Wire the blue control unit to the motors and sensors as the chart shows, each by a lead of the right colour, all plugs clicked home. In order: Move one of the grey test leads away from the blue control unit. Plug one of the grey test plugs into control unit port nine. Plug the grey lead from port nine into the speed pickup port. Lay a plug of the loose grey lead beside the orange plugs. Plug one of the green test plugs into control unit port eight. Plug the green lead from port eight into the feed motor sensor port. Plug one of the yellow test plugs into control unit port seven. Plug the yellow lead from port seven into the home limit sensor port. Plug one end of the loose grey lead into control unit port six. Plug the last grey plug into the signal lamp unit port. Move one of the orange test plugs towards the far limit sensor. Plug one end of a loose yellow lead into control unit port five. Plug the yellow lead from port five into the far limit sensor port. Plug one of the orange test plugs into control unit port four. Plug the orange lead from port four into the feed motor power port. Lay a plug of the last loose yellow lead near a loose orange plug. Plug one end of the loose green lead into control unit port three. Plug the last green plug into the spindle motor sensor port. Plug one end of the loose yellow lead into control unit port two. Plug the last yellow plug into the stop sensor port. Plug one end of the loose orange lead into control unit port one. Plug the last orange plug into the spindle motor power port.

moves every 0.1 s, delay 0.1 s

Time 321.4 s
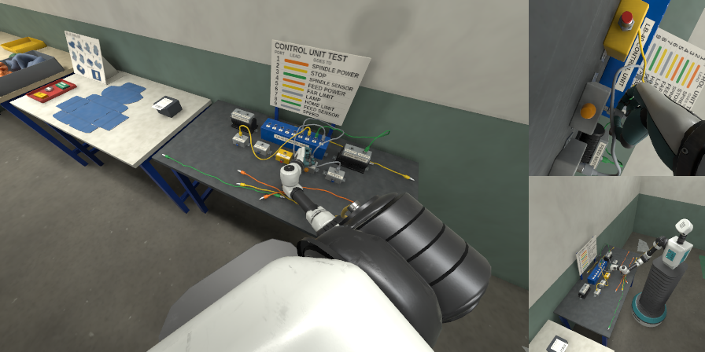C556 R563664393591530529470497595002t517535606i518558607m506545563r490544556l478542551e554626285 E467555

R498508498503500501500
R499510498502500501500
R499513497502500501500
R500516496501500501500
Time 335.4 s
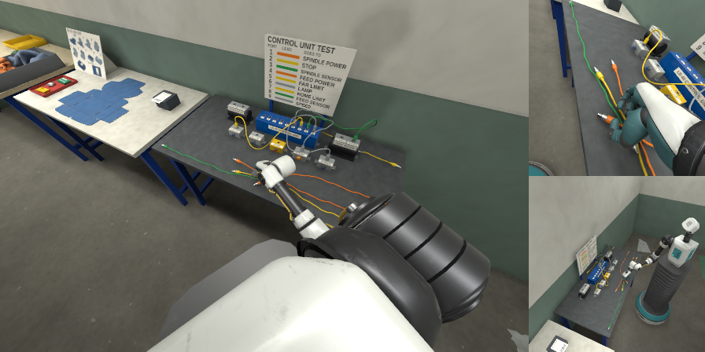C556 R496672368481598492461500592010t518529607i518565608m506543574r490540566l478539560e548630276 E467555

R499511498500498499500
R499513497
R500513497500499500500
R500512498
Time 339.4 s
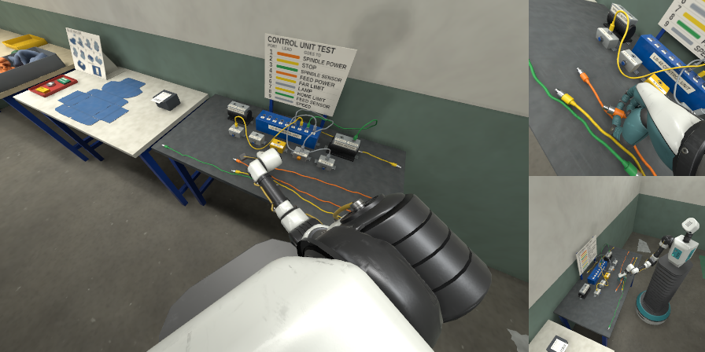C556 R495673386479598500505501600002t517536605i518559608m506545562r490543556l478541551e534628285 E467555

R496499524501519499500
R496502523500517500500
R497507521500513500500
R498511517501508499500
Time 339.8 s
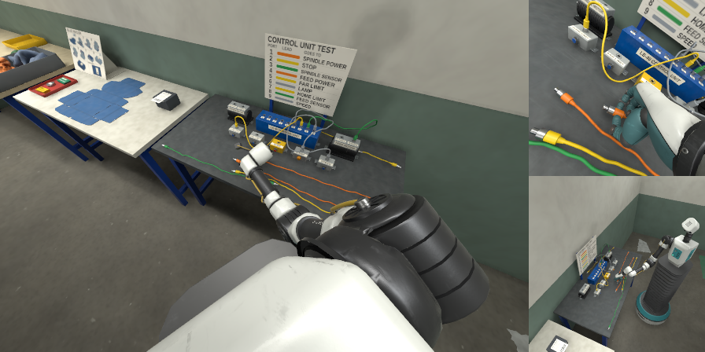C556 R494675397480598506532501595002t517536605i518559608m506545562r490543556l478541551e523623295 E467555

R499514512
R499512508500501500500
R499509505
R499505503
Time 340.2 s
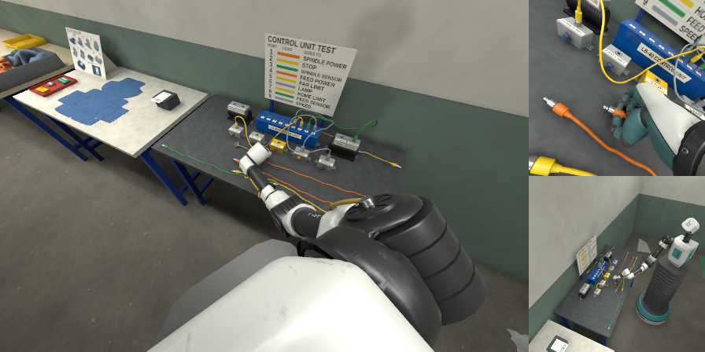C556 R493680402481598506535501594001t517536605i518559608m506545562r490543556l478541551e521620299 E467555

hold
hold
hold
hold
hold
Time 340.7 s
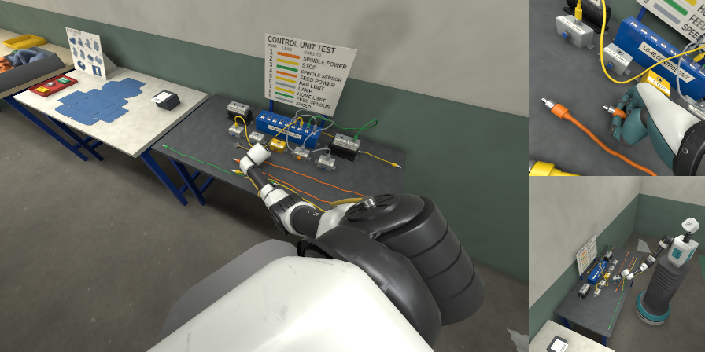C556 R493682402481598506535501594001t517536605i518559608m506545562r490543556l478541551e520619301 E467555

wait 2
Rt502512494i503487493
Rt500501500i500499500
R500498499t500498500i499502500
Rt500496501i497503499
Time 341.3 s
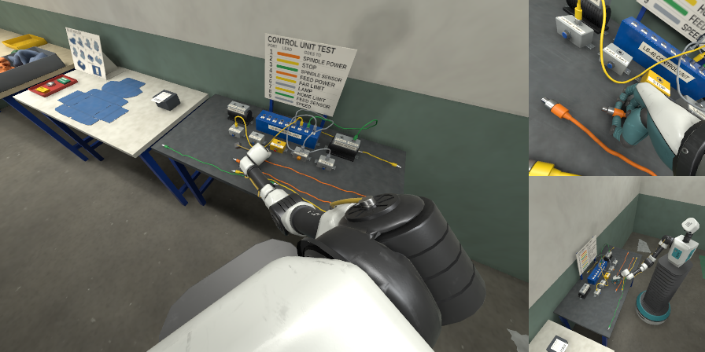C556 R493682402481598506535501594004t517534606i519561609m506545562r490543556l478541551e520619301 E467555

Rt500491501i499508499m500499503r500499502l500499501
Rt500490501i498508499m500499506r500497503l501498505
Rt501494501i499505500r500498506l501498505
Rt500499500m500500506r500499504l501498504
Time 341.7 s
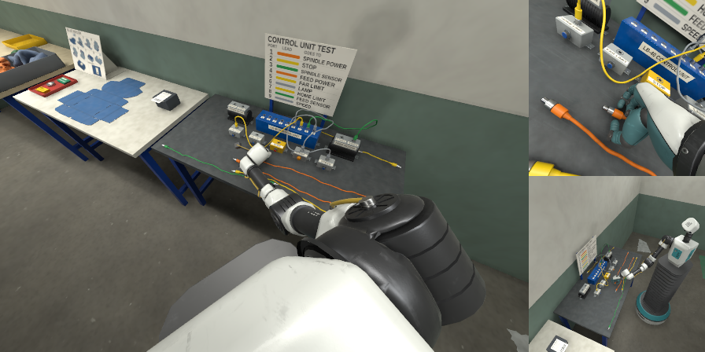C556 R493682402481598506535501594017t517524607i517569608m506544567r490540560l479539555e520619301 E467555

R500494498i500499500m500500506l500500504
R500487498t500501499m500499505r500500502
R500481499r500500502l500500503
R500477499r500500502
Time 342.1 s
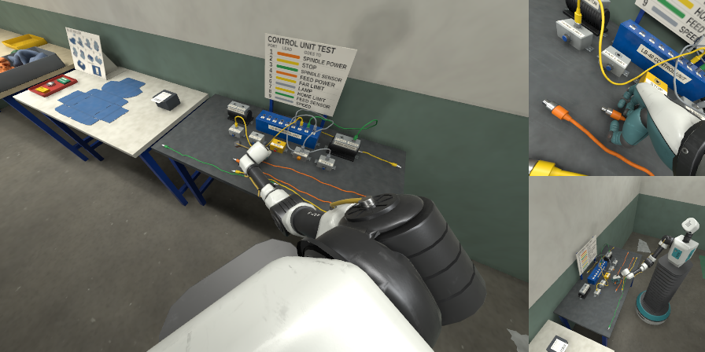C556 R493677402481598507535501594016t517525606i517569608m506543574r490540563l478539559e521620300 E467555

R500477499r500500502
R500478499r500500502
R500484499
hold
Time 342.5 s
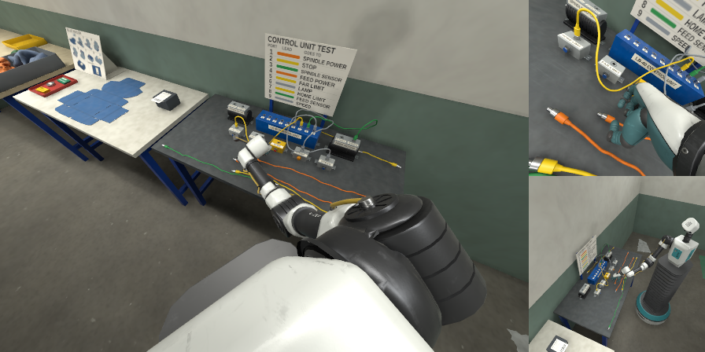C556 R493669402481598507535501594015t517526606i517569608m506543574r490540566l478539560e521620300 E467555

hold
R499498499
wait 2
R491498490501499503500
R481499480501498506500t500503500i500497499l500500499
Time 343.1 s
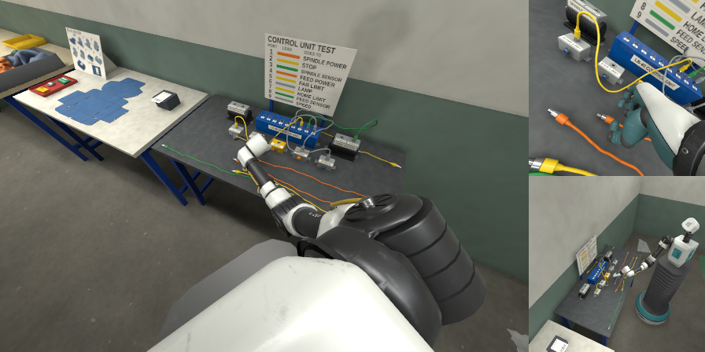C556 R493669402481598507535501594015t517526606i517569608m506543574r490540566l479539560e521621299 E467555

R471501471501497509500t500500501i500499500l501500500
R466501467501496510500t500503499i500497499l500500499
R465503466501496511500t500499500i500500501l500501500
R470505471501496510500
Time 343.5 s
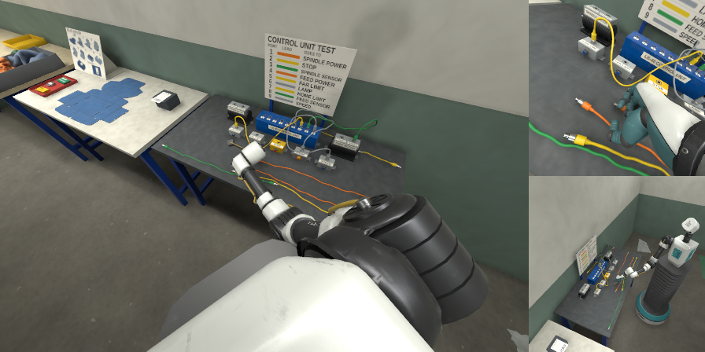C556 R482670392470595507531503595013t517527606i517567607m506543574r490540566l479539559e519625290 E467555

R480509479501497507500t500499500i500501500l500500501
R489509488
R495506495
hold
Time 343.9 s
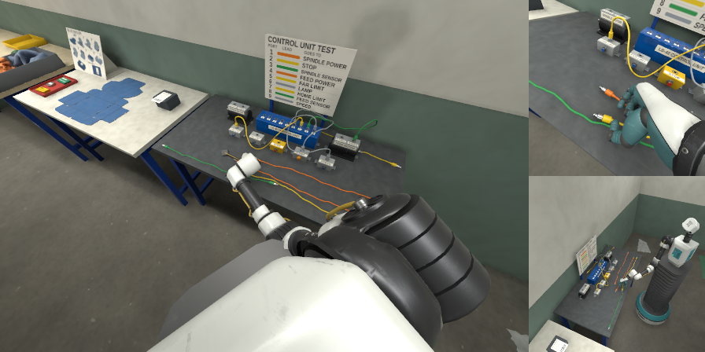C556 R472673384460591507527504596014t517527606i517567608m506543574r490540566l478539560e517627282 E467555

hold
hold
hold
R493504500499498501500t500502500i500498500l501500499
R488510501499496501500t501506499i501494498m500500498r500501498l501500498
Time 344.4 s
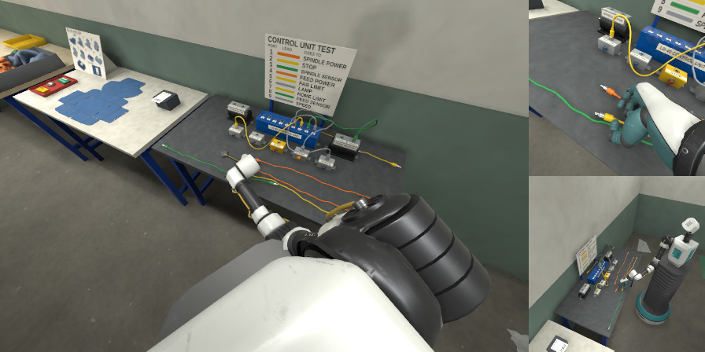C556 R472674383460591507527505596013t517527606i517567607m506543574r490540566l478539560e516626283 E467555

R490513501500496500500t500503499i500497499m500501500r500501500l500500499
R494513500t501507498i501493498m500500498r500500498l500501498
R498510501t500498501i500502501m500500502r500500501l500500501
R500504503
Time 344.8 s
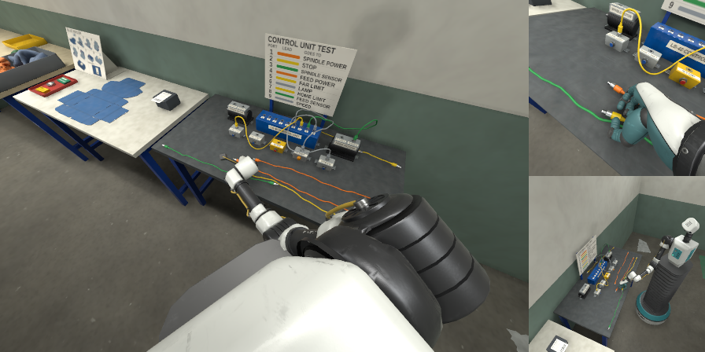C556 R468680384459591504522506597004t518533605i518561606m506543572r490540564l479539558e515625285 E467555

R502501505i499504502
R502499507
R502499507
R502499506500500500500
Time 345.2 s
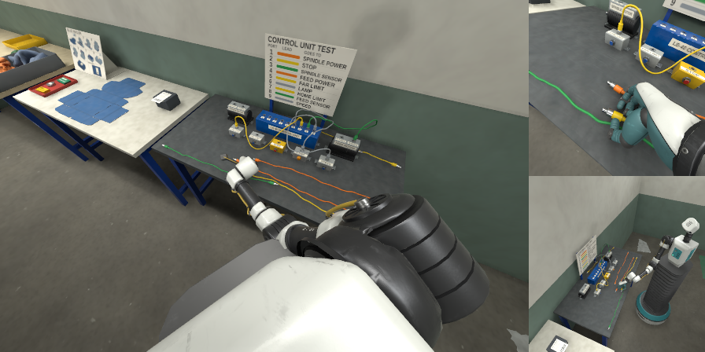C556 R469681387459591504522505597010t518529606i517565608m506543574r490541566l479539559e515624288 E467555

R501502502
R499503499
R499502497
hold
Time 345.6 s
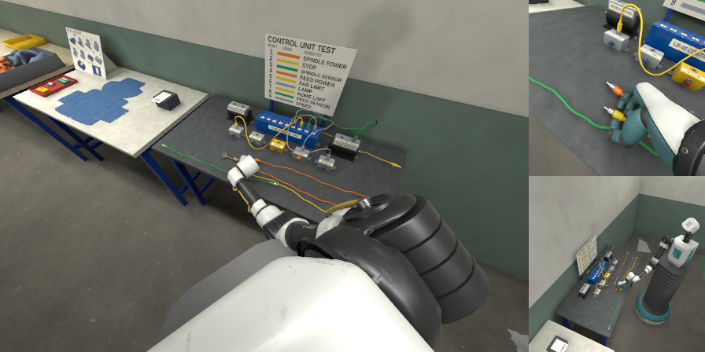C556 R469682388459591505522505597010t517529606i517565608m506543574r490541566l479539559e515624289 E467555

hold
Rt500505500i501495500
hold
Ri500495500
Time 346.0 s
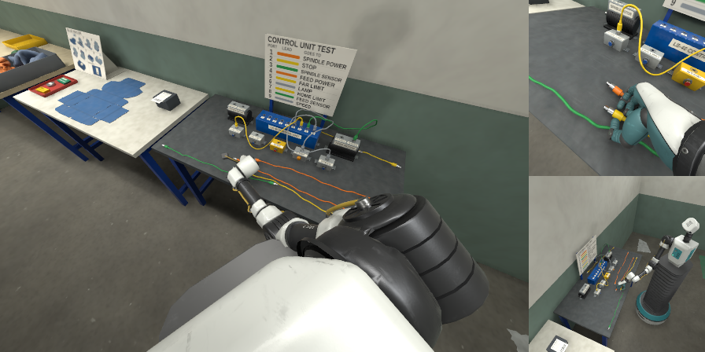C556 R469682388459591505522505597009t518530606i518564608m506543574r490541566l479539559e515624289 E467555

Rt500498500i500495500
Rt500502498i500496498m500500499
Rt501513494i502487493m500500497r500500498l500500498
Rt502523488i504480487r500500497l501500497
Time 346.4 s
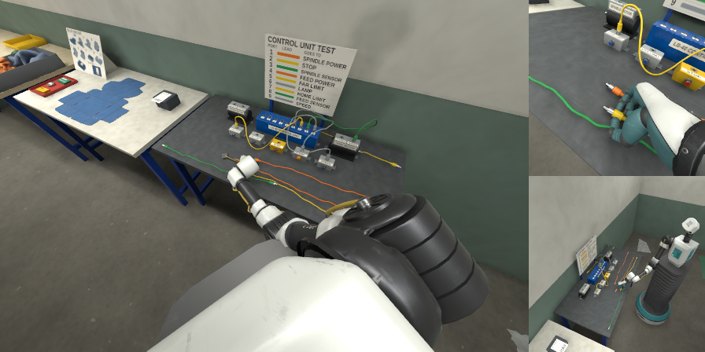C556 R469682388459591505522505597006t518531606i518559608m506543574r490541566l479539559e515624289 E467555

Rt503524486i505479485m500500497
Rm500500497r500500497l501501497
Rt503523487m500500497r500500497
Ri505478486m500500497l500500498
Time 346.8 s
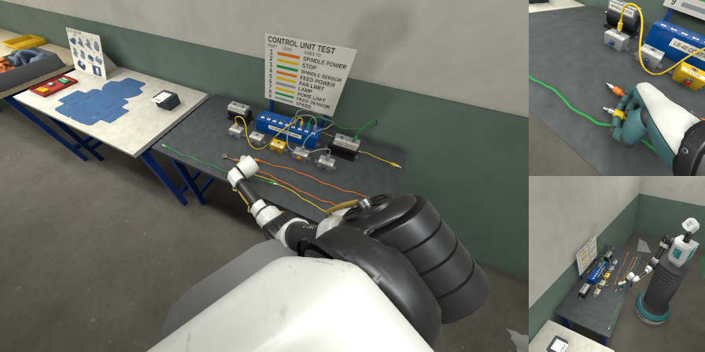C556 R469682388459591504522505597002t517534605i518558607m506543570r490540562l479539556e515624289 E467555

Ri505478485m500500497r500500497l500500498
hold
Rt503523485i505477484m500500497r500501497l500501498
hold
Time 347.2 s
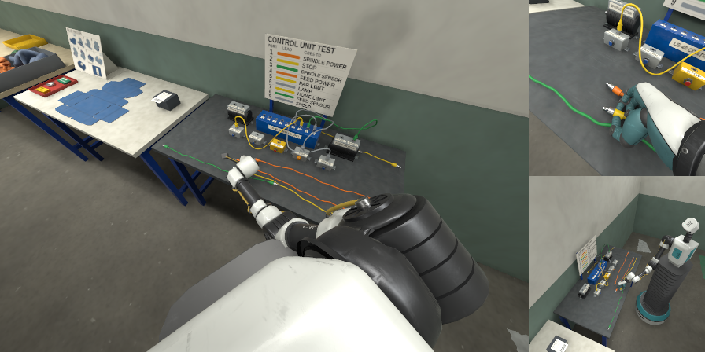C556 R469682388459591505522505597001t517535605i518558607m507543566r490541558l479540553e515624289 E467555

R500499499
R500498499m500501498r499501499l500501499
R500496499
R500493499t503520489i504479487r500501499l500501499
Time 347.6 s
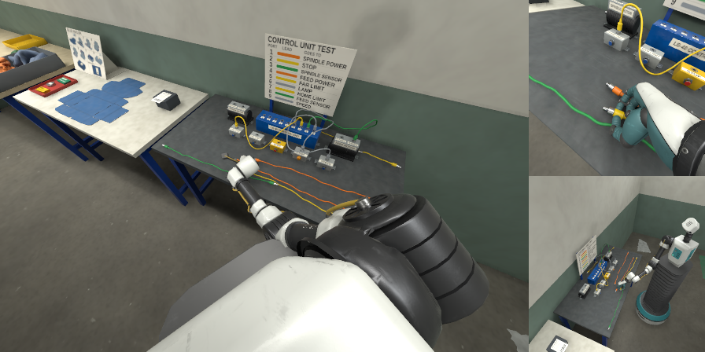C556 R469682388459591504522506597002t517535605i519559608m507544563r490542557l478541551e515624288 E467555

R499490499t502516492i503483490m500501498r500501498l500501498
R499489498t502511495i502487493
R499490498m500501499r500501499l500500499
R500492499
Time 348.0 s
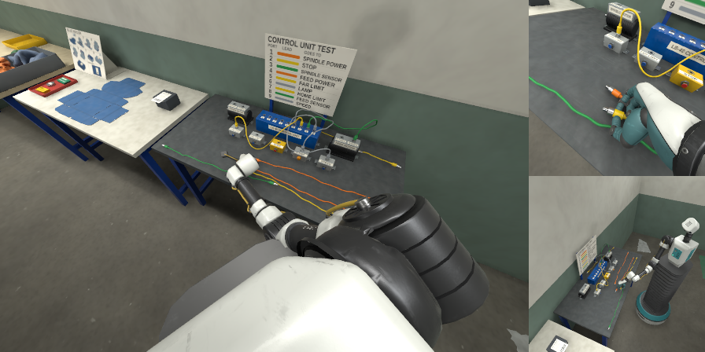C556 R469679388459591504522506597003t517535606i518559609m507545561r490543555l478542550e515624288 E467555

hold
R500497499
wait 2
R499498499
hold
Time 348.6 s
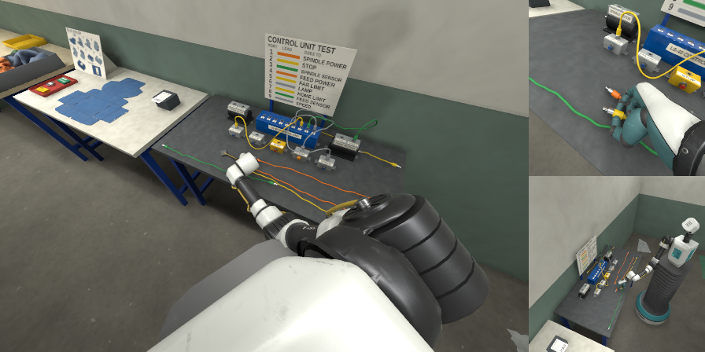C556 R469678388459591504522506597003t517534606i518559609m506546561r490543555l478542550e515624288 E467555

R500497499
R504493498
R509488497
R513483496
R517479496500499499500
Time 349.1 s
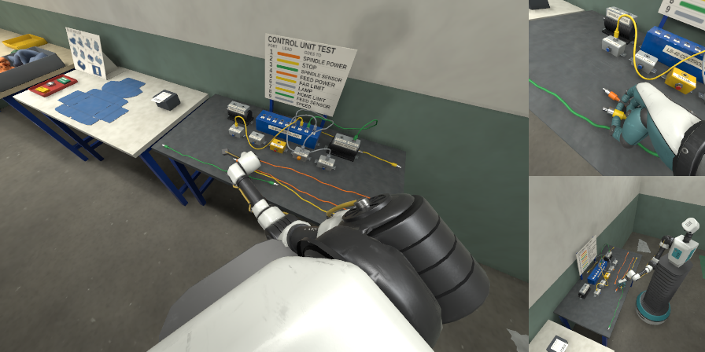C556 R472674387459591504522506597003t517534606i518559609m507546561r490543555l478542550e517625287 E467555

R520477498500499495500
R523477500501498491500
R525476503501496487500
R528476505501495484500
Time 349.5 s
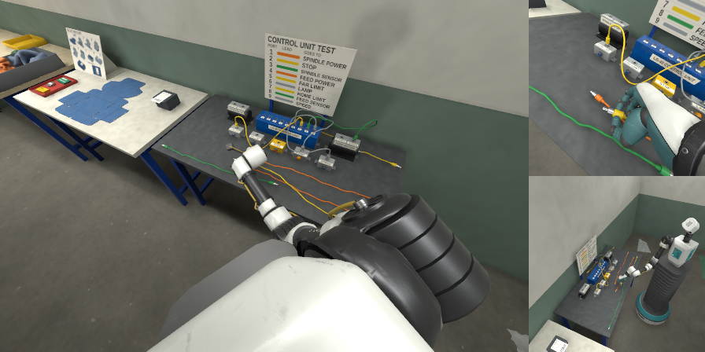C556 R482665387470595504520502598003t517534606i518559609m506546561r490543555l478542550e523627287 E467555

R529475506501495482500
R529476505501495482500
R529475505501495482500
R528476505501495482500
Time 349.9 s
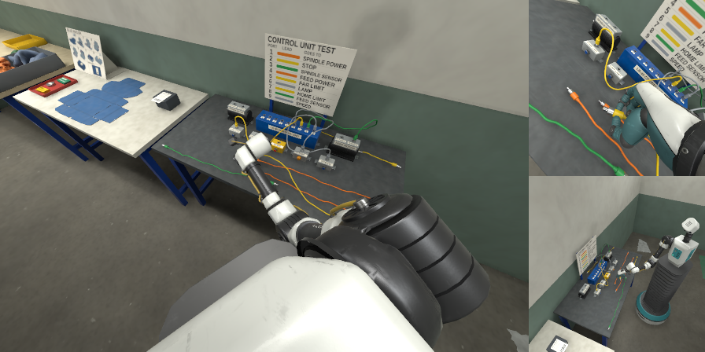C556 R496655390495600504512497599003t517534606i518559609m506546561r490543555l478542550e525625291 E467555

R529476506501495481500
R529476505501495481500
R529477505501495482500
R529478505502495482500
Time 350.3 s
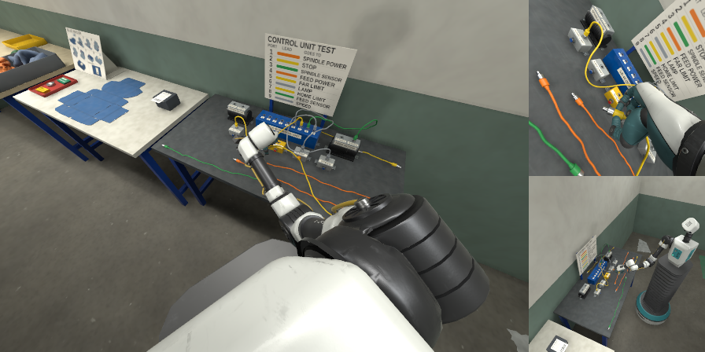C556 R510646392521598505503494600003t517534606i518559609m506546561r490543555l478542550e528624295 E467555

R529477505502495482500
R529477504501495482500
R529477505501495482500
R529478505501495482500
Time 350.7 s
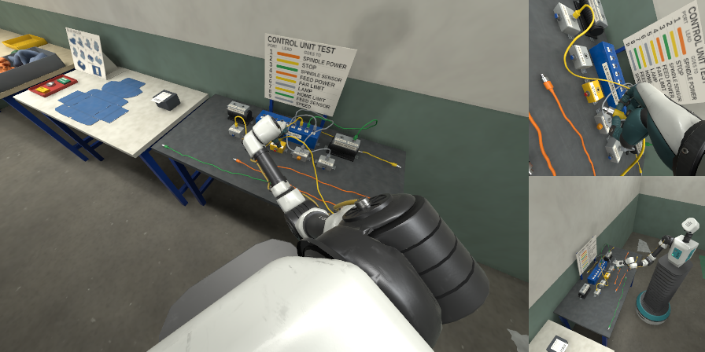C556 R523637395545589510494492600003t517534606i518559609m506546561r490543555l478542550e532623298 E467555

R530477505502495481500
R529478504502495482500
R529478504501495482500
R530478504501495482500
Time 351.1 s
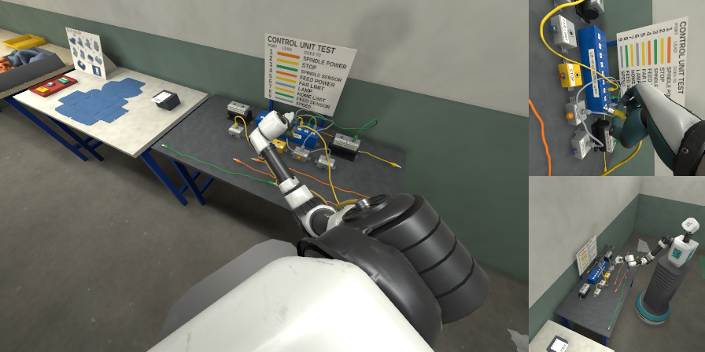C556 R535628397564576515486493599003t517534606i518559609m506546561r490543555l478542550e537622299 E467555

R530478504502495482500
R530479504502495482500
R530478505501495481500
R529479504501495482500
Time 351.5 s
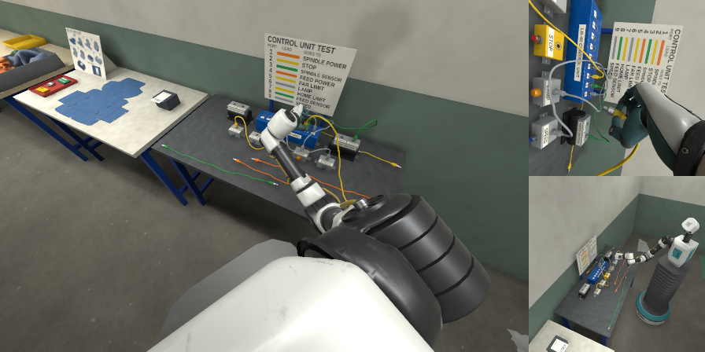C556 R550618400582553522476497597003t517534606i518559609m507546561r490543555l478542550e548621300 E467555

R526481504501495484500t501511494m500500501l501500501
R520486502501497488500
R511490501501498493500
hold
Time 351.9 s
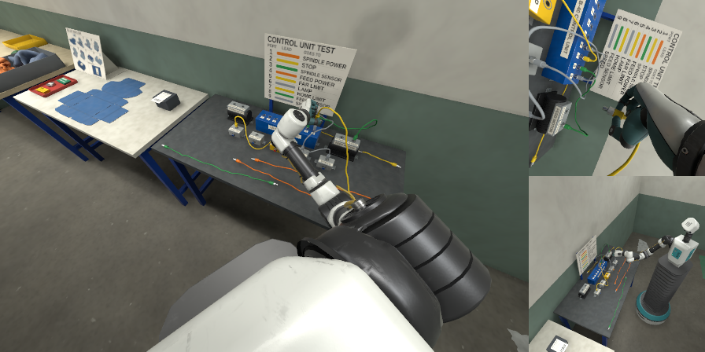C556 R559612401589538527471501596003t517534606i518559608m506546562r490543555l478542550e557619300 E467555

hold
hold
hold
hold
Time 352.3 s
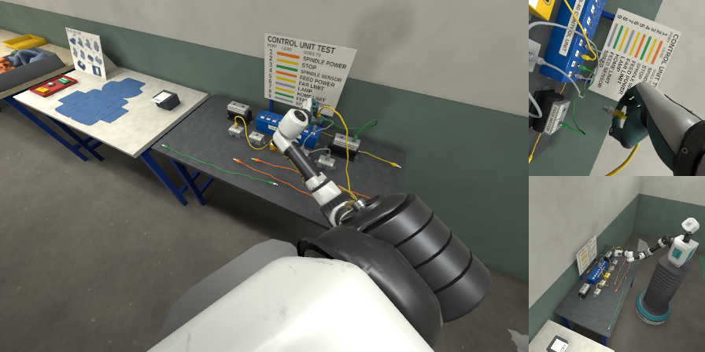C556 R560612401589537527471501596003t517534606i518559608m506546562r490543555l478542550e557619300 E467555

hold
B505499500
B514497500
B523495500
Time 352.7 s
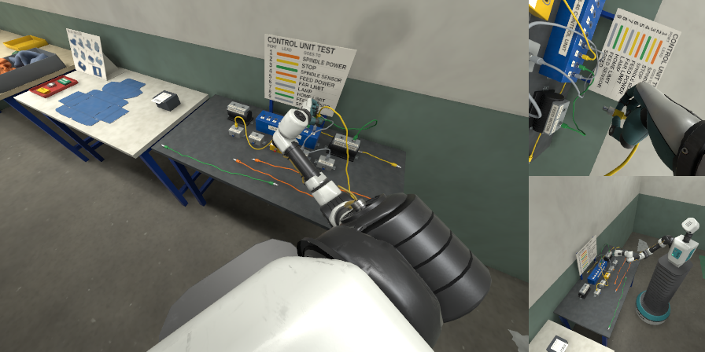C555 R559611402589538527471500596003t517534606i518559608m506546562r490543555l478542550e556619302 E467555

B530493501
B536492501
B542490501
B546490501
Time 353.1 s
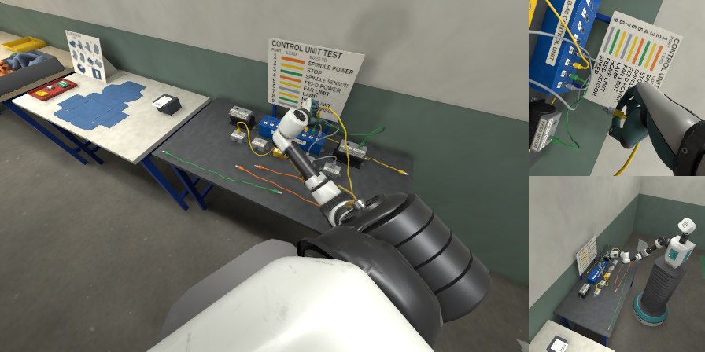C556 R559612402589538527471501596003t517534606i518559608m506546562r490543555l478542550e557619301 E467555

B548489502
B548489501
B547489501
B543491501
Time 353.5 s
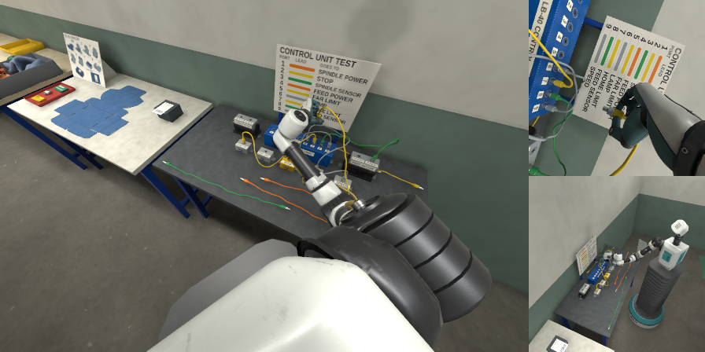C556 R560612401589538527471501596003t517534606i518559608m506546562r490543555l478542550e557618300 E467555

Rt500511495 B540491501
B535492501
B528493501
B520496501
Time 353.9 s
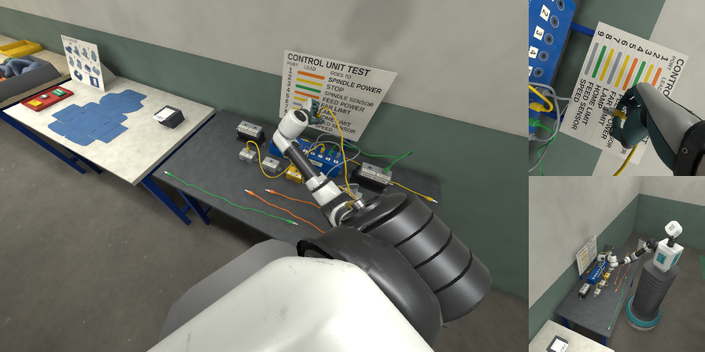C556 R560612401589538527471501596003t516534606i518559608m506546562r490543555l478542550e558619298 E467555

B511498500
hold
hold
hold
